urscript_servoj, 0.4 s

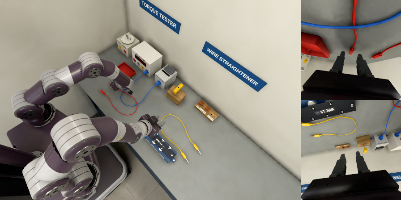R joints 5 -4 41 121 -8 -26 4, 473 -212 216, 74 0 -67, 0 100 0, 32. L joints -14 66 3 87 127 -56 -28, 483 236 37, -6 69 -72, -100 -9 0, 38. Torso joints 767. Base. Camera 222 -389 996, 33 33 -88, 74 -67 3
servoj([0.0883, -0.0696, 0.7156, 2.1126, -0.1434, -0.4584, 0.0721]) # right
rq_move(169) # right
servoj([-0.2403, 1.1479, 0.0479, 1.5238, 2.2213, -0.9713, -0.4811]) # left
rq_move(152) # left
set_torso([0.767])
set_base([0.000, 0.000, 0.0000])

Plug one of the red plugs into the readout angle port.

servoj([-0.2331, 1.1869, 0.0612, 1.4996, 2.1881, -0.9562, -0.4510]) # left
set_base([0.000, 0.000, 0.0001])
